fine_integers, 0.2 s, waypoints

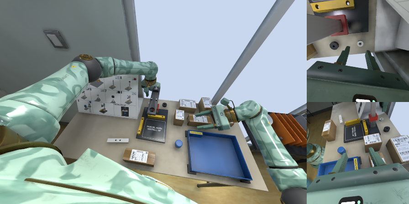R 468 -86 127, -21 79 -57, 97 25 -1, 65. L 572 229 87, 0 -1 -100, 10 100 -1, 48. Base. Head 22 49. Camera 130 30 595, 60 25 -76, 38 -92 0
46769,-8605,12679,-13992,-18000,-7222,6492,57229,22882,8657,1541,31374,-136,4769,0,0,0,3913,8637

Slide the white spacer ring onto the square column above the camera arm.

46769,-8582,12695,-14033,-18066,-7320,6492,57213,23291,6499,1540,31340,-131,4769,24,-12,-1,3891,8617
